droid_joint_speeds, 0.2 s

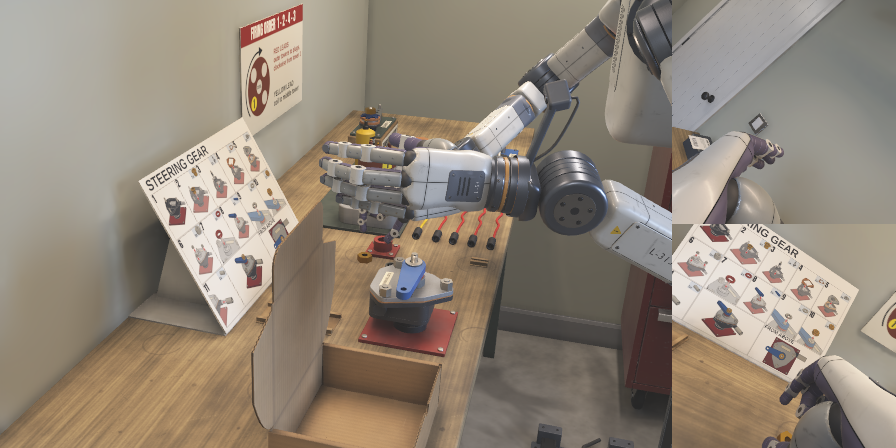R joints 37 40 -82 104 -13 -61 98, 519 -124 95, 28 12 -95, 96 -9 27, 23, tips 15 21 124, 15 73 125, 6 44 74, -10 40 66, -22 39 60. L joints -33 18 49 136 54 -24 75, 400 467 458, 91 -40 3, -40 -91 -9, 96, tips 15 12 123, 21 -106 124, 4 -106 125, -13 -107 122, -28 -104 102. Torso joints 927. Base. Camera 199 1282 725, 25 -88 -39, -96 -29 2

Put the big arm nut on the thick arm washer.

[0.12, -0.12, 0.17, -0.26, 0.74, -0.31, -0.17, 0.76, 0.000, 0.000, 0.000, 0.000, 0.000, 0.000, 0.000, 0.000, 0.000, 0.000, 0.000, 0.000, 0.000, 0.000, 0.000, 0.00, 0.00, 0.00, 0.00, 0.00, 0.00, 0.00, 0.00, 0.000, 0.000, 0.000, 0.000, 0.000, 0.000, 0.000, 0.000, 0.000, 0.000, 0.000, 0.000, 0.000, 0.000, 0.000, 0.000, 0.000, 0.000, 0.00]
